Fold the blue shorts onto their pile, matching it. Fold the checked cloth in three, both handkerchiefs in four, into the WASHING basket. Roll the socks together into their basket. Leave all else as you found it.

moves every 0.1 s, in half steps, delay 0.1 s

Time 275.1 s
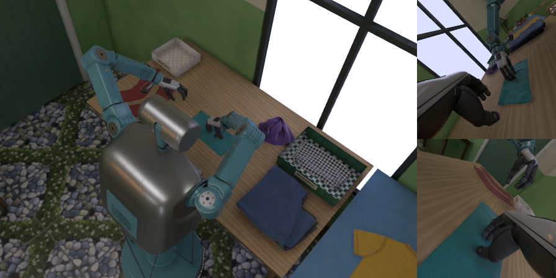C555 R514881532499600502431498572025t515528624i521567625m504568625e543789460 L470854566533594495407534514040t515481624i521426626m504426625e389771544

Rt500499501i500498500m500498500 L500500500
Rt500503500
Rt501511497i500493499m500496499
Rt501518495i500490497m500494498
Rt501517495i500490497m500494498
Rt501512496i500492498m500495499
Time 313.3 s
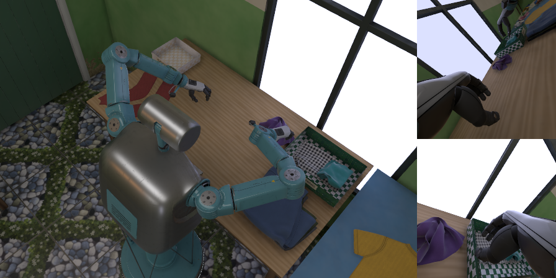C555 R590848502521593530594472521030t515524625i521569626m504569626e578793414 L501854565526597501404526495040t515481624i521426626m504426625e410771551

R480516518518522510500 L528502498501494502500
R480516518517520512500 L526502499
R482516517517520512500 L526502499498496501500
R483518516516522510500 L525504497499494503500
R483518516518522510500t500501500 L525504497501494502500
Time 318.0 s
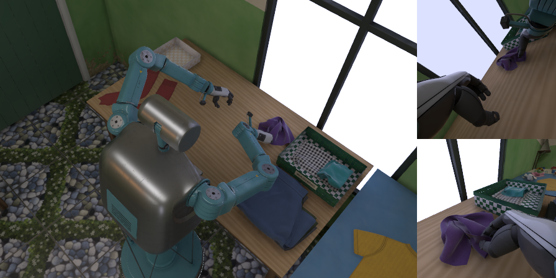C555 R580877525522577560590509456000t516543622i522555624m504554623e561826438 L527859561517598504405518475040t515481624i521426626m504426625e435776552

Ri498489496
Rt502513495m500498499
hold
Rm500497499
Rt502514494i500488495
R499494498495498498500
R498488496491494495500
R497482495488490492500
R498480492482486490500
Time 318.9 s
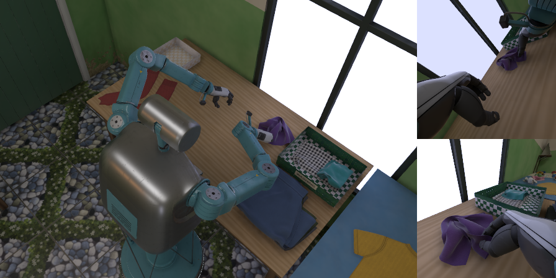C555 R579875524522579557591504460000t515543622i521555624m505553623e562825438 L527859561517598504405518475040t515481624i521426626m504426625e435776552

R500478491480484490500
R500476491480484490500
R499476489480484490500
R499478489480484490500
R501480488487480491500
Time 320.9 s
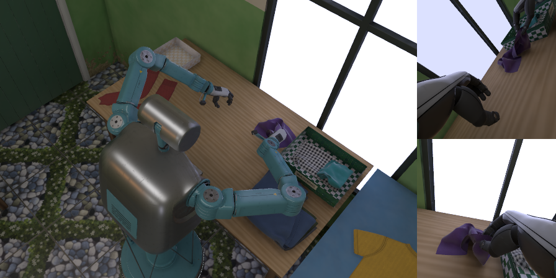C555 R585858510489584554585480549000t515543622i521555624m505553623e579807402 L527859561517598504405518475040t515481624i521426626m504426625e435776552

R514488487497470503500
R515488489497470503500
R515490489497472503500
R515490489498472505500
R513492490497478503500
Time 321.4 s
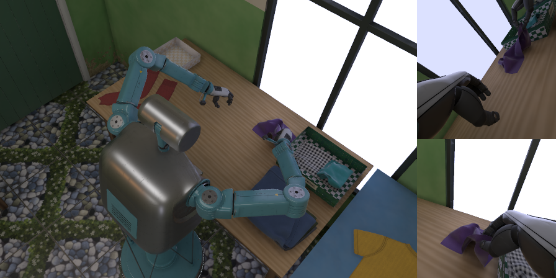C555 R588856507472584546569485571000t514543622i521555624m505553623e580797398 L527859561517598504405518475040t515481624i521426626m504426625e435776552

R512492492498484501500e497456512
R506494495498486501500e497470512
R509494496498486501500e499490507
R509494496498486501500e502518495
R505498496499490503500
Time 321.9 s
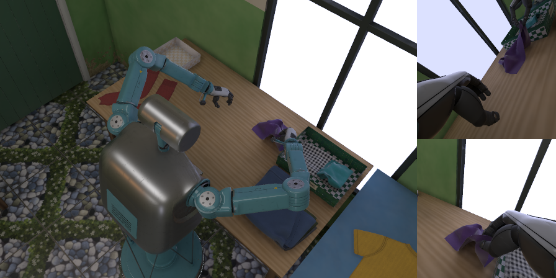C555 R590854505465585541559486579000t514543622i521555624m505553623e580792400 L527859561517598504405518475040t515481624i521426626m504426625e435776552

R503500497501494502500
hold
hold
hold
R498500501
hold
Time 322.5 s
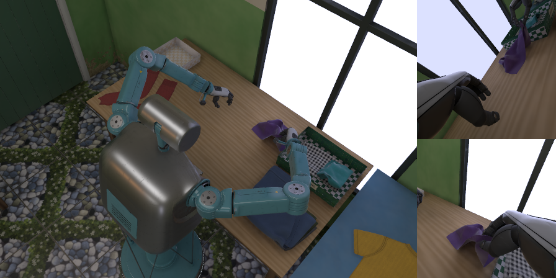C555 R590854505464584540557486581000t514543622i521555624m505553623e580795398 L527859561517598504405518475040t515481624i521426626m504426625e435776552

hold
hold
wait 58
R496488502
R492474506499500498500
R486460509501498497500
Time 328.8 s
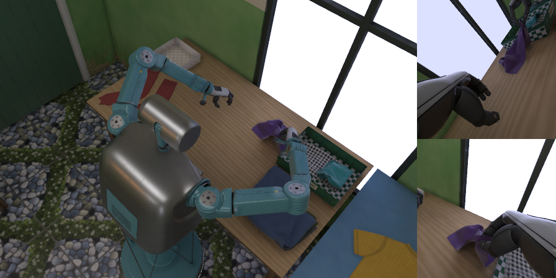C555 R590851505464584540557486581000t514543622i521555624m505553623e580793399 L527859561517598504405517475040t515481624i521426626m504426625e435776552

R483450510500498496500
R478444510500498496500e494454505
R473440513500496496500e492454506
R471440513500496496500 L500500500
R471442513500498496500
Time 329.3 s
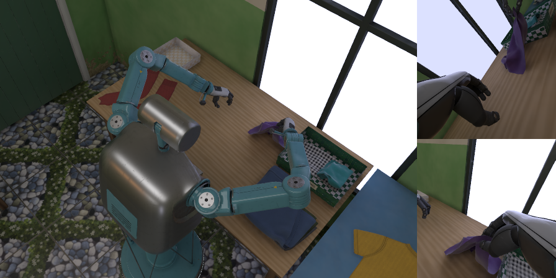C555 R584836508466586540554483582000t514543622i521555624m505553623e578782400 L527859561517598504405518475040t515481624i521426626m504426625e435776551

R468446512499498494500
R464446512497496493500
R459444512497496493500e489468505
R459444512498498492500e489472505
R457448511498498492500e486468509
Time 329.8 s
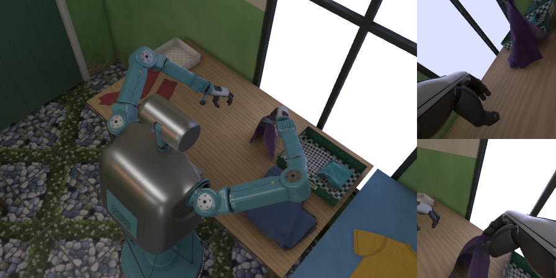C555 R574822511471588538551481584000t514543622i521555624m505553623e575772401 L527859561517598504405518475040t515481624i521426626m504426625e435776552

R454448510497496493500e483462510
R453448508497496493500
R453450508498498492500
R455452508498498492500
R453452508498498492500
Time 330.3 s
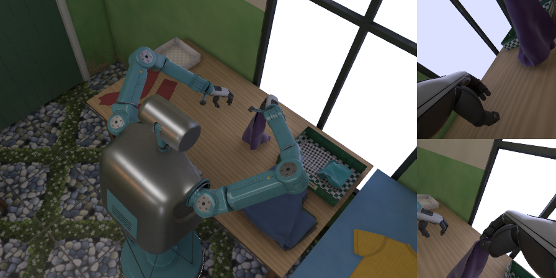C555 R562808514477591535548479585000t514543622i521555624m505553623e570763404 L527859561517598504405517475040t515481624i521426626m504426625e435776551

R452452507501498493500
R452454505501498493500
R453458504501498493500e476464505
R455462503502498495500
R463470502500498496500
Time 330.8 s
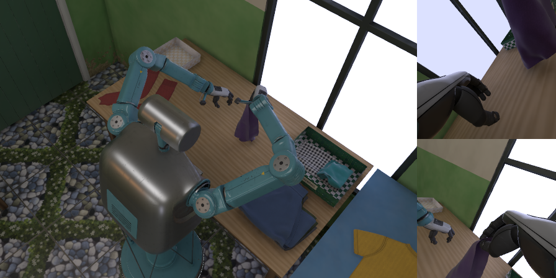C555 R550797515483592536545475586000t514543622i521555624m505553623e564754406 L527859561517598504405518475040t515481624i521426626m504426625e435776551

R474478501
R487488501
R496496500502500499500
hold
hold
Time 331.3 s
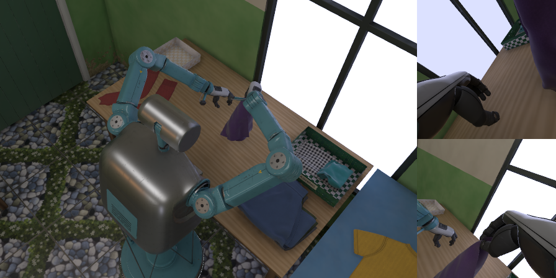C555 R546794515484592536544474586000t514543622i521555624m505553623e562752406 L527859561517598504405517475040t515481624i521426626m504426625e435776551

hold
hold
hold
hold
hold
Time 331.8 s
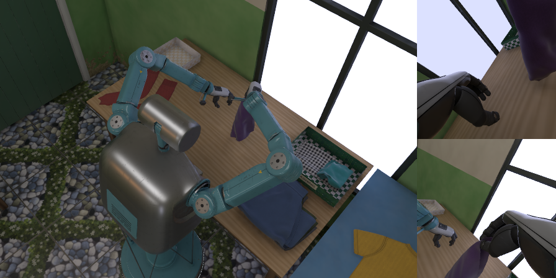C555 R546794515484592536544474586000t514543622i521555624m505553623e562752406 L527859561517598504405518475040t515481624i521426626m504426625e435776551

hold
hold
hold
hold
hold
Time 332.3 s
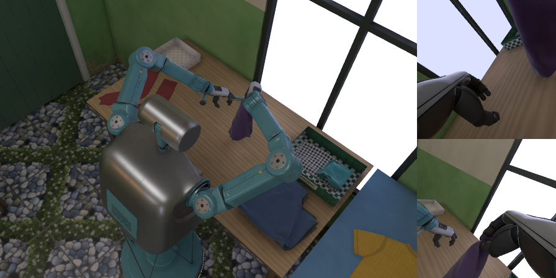C555 R546794515484592536544474586000t514543622i521555624m505553623e562752406 L527859561517598504405518475040t515481624i521426626m504426625e435776551

hold
hold
hold
hold
hold
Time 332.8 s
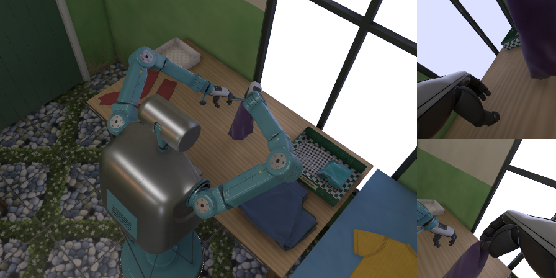C555 R546794515484592536544474586000t514543622i521555624m505553623e562752406 L527859561517598504405518475040t515481624i521426626m504426625e435776551

hold
hold
hold
hold
hold
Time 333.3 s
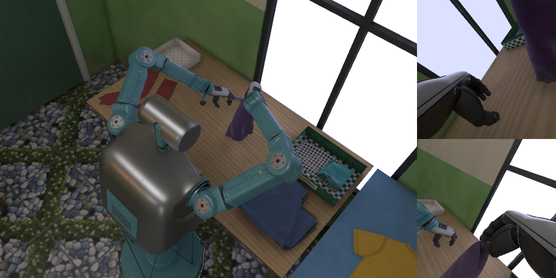C555 R546794515484592536544474586000t514543622i521555624m505553623e562752406 L527859561517598504405518475040t515481624i521426626m504426625e435776551

hold
hold
hold
hold
hold
